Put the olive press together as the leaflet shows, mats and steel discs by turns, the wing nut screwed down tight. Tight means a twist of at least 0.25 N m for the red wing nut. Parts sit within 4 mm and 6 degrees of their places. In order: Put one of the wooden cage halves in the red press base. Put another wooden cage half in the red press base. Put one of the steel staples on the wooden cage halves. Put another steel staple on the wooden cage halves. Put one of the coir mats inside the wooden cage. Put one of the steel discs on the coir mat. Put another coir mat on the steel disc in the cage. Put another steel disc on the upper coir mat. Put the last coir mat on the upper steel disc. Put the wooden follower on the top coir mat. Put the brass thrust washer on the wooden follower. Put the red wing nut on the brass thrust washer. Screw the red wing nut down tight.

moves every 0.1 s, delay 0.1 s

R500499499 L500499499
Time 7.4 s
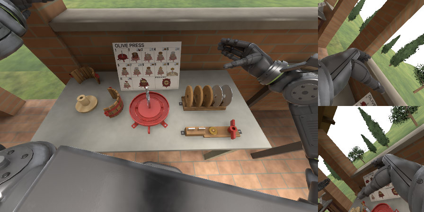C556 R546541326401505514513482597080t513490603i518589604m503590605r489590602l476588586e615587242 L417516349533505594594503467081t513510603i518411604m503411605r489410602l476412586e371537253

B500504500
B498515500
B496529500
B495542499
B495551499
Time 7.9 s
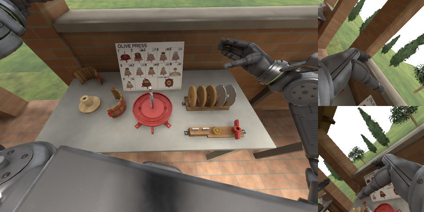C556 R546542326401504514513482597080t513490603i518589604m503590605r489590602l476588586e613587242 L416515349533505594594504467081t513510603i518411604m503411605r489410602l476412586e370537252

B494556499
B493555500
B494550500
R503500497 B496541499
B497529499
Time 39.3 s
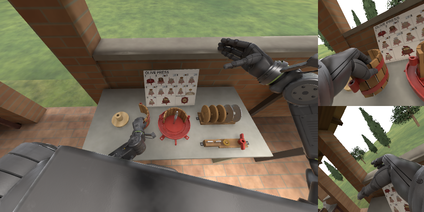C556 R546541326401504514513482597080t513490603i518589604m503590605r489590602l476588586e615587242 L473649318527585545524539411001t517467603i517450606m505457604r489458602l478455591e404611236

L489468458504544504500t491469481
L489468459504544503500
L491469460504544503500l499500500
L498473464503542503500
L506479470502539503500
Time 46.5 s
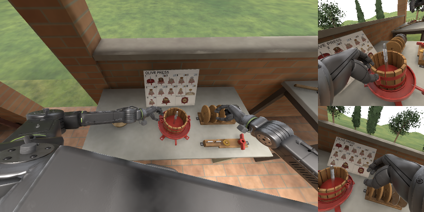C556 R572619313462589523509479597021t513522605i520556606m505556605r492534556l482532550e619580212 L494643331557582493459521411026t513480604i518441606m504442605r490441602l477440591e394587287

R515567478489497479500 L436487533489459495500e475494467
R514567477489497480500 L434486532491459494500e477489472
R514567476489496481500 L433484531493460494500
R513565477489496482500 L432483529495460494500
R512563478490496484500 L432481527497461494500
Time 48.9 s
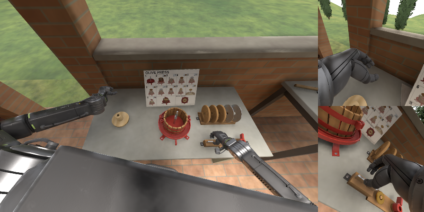C556 R583665299500600500498500600021t513522605i520557606m505556605r491534555l482533550e609595210 L427622361542566562579507439026t513480604i518441606m504442605r490441602l477440591e377570270

R500510498
R500518499
R500524500t500503500i500496500m500497500
R500522500t500505500i500494500m500495500
R500517499t500505500i500494500m500495500
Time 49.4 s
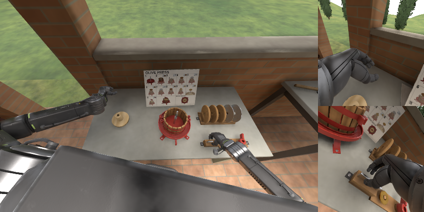C556 R583673299500600500498500600016t513524605i520554606m505554605r491534555l482533550e606599210 L427622361542566562579507439026t513480604i518441606m504442605r490441602l477440591e377570270

R500510499t500505500i500494500m500495500
R500504499t500505500i500494500m500495500
Rt500505500i500494500m500495500
Rt500505500i500499500m500494500
Rt500502499i500497499m500499499
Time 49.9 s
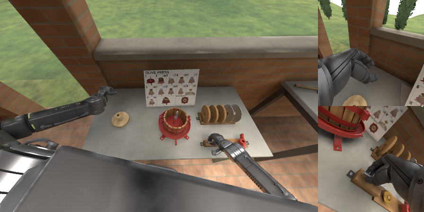C556 R583675299500600500498500600005t513529605i520547606m505548606r491534555l482533550e605600211 L427622361542566562579507439026t513480604i518441606m504442605r490441602l477440591e377570270

Rt500507497i499495498m500497498r500500499l500500499
Rt501510496i499493497m500496497r500500497l500500498
Rl501500498
R500497499t501510497l501500498
R500493499i498494498r500500498l501501498
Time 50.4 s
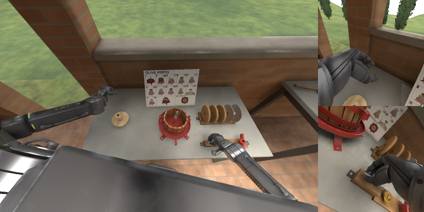C556 R583675298500600500498500600003t513530604i521547605m506547605r491534553l482533548e605600211 L427622361542566562579507439026t513480604i518441606m504442605r490441602l477440591e377570270

R500486499r500500498
R500479499
R500470499r500500498l500500498
R500466499
R500470499
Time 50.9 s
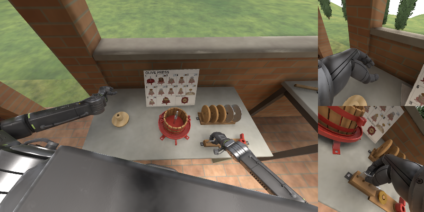C556 R583666298500600500498500600003t513530604i520546606m506547605r491534550l482534545e609595210 L427622361542566562579507439026t513480604i518441606m504442605r490441602l477440591e377570270

R499478499r500501498l500500498
R500488499
R500494499
hold
Rr500501499l500501499
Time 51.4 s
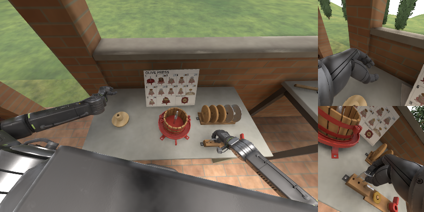C556 R583660298500600500498500600003t513530604i520546606m506547605r492535548l482535543e611592209 L427622361542566562579507439026t513480604i518441606m504442605r490441602l477440591e377570270

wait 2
R497497503500495500500
R492493508500489500500
R485487516500478500500
R478482523500469500500 L501500499
R474477529501462500500
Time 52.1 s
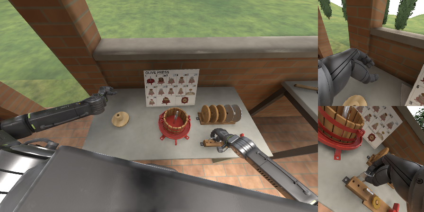C556 R579658302501600500481500598003t513530604i520546606m506547605r492536547l481535543e614590217 L427622361542566562579507439026t513480604i518441606m504442605r490441602l477440591e377570270

R472475531501458500500
R470474533501456500500
R469474533500456500500
R469473533500456500500
R468472533500455500500
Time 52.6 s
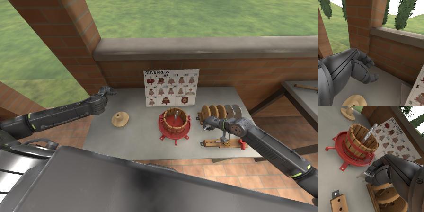C556 R567648316502600500428501570003t513530604i520546606m506547605r492536547l481535543e615589238 L427622361542566562579507439026t513480604i518441606m504442605r490441602l477440591e377570270

R468472533501455500500
R468473532501456500500
R469479529501460500500e473496560
R472486524500466500500e476488555
R479497516500478500500e483487539
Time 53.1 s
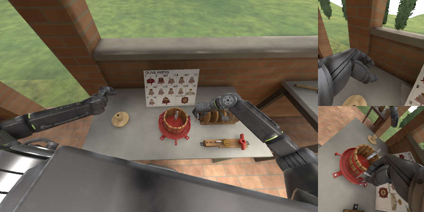C556 R554638329501600502401501513003t513530604i520546606m506547605r492536547l481535543e605589262 L427622361542566562579507439026t513480604i518441606m504442605r490441602l477440591e377570269

R486506507t503510497r500501499e489493522
R493508501
hold
R500502499501500500500
hold
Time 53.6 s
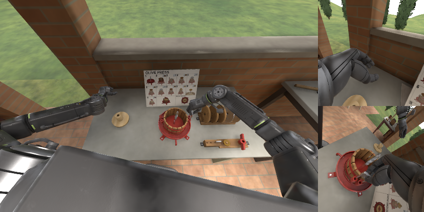C556 R549640332501600502400501499003t513530604i520547606m506547605r492536547l481535542e602587268 L427622361542566562579507439026t513480604i518441606m504442605r490441602l477440591e377570269

R500500499 L500499499
hold
R500500499
R500503499499499499500
R500505499498499499500
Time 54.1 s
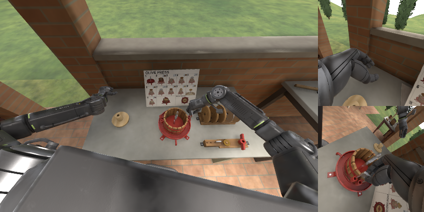C556 R549641332502600502400502499003t513530604i520547606m506547605r492536547l481535542e602588268 L427622361543566562579507439026t513480604i518441606m504442605r490441602l477440591e377570269

R500506499498499499500
R501506500499499499500
R501506499
R501506499
R500506499
